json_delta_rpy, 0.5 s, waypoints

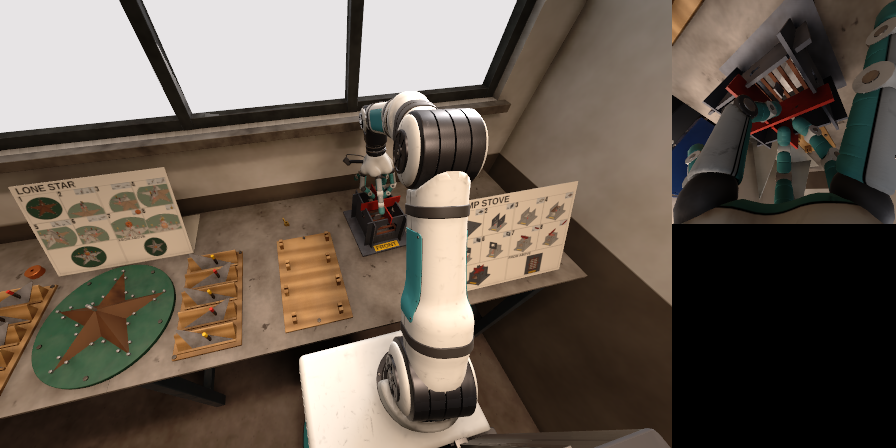R 603 -118 165, -19 -10 -98, 8 -99 9, 23, tips 0 -19 146, 113 -37 129, 12 15 147, -12 16 146, -112 -36 130. Base. Camera 19 168 750, 63 -15 -76, -23 -97 0

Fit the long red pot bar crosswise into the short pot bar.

{"arm": {"position": {"x": -51.0, "y": 1.8, "z": 70.0}, "rotation": {"roll": -0.8, "pitch": -12.0, "yaw": 1.6}, "grip": 0.37, "thumb": {"thumb_x": 0.0, "thumb_y": -19.1, "thumb_z": 0.0}, "index": {"index_x": 0.0, "index_y": 0.1, "index_z": 0.5}, "middle": {"middle_x": 11.1, "middle_y": 15.8, "middle_z": -0.2}, "ring": {"ring_x": -11.1, "ring_y": 15.2, "ring_z": -0.1}, "little": {"little_x": -0.5, "little_y": -0.2, "little_z": -0.5}}, "base": {"forward": -0.1, "left": 0.0, "turn_left": 0.0}}
